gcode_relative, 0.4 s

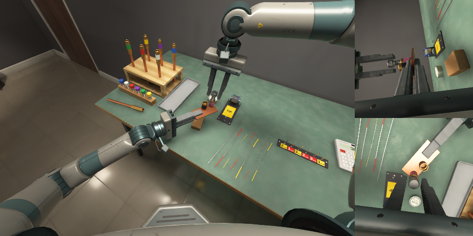R 562 -183 187, -1 2 -100, 55 83 1, 34. L 519 -120 114, 39 -92 -1, -1 1 -100, 6. Camera 131 -5 579, 62 -4 -78, -6 -100 0

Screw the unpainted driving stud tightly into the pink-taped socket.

T1 G91 G1 X-0.4 Y0.1 Z0.0 A-0.3 B-1.0 C47.7 S33.8
T2 G91 G1 X0.0 Y0.0 Z0.0 A0.0 B0.0 C0.0 S0.0
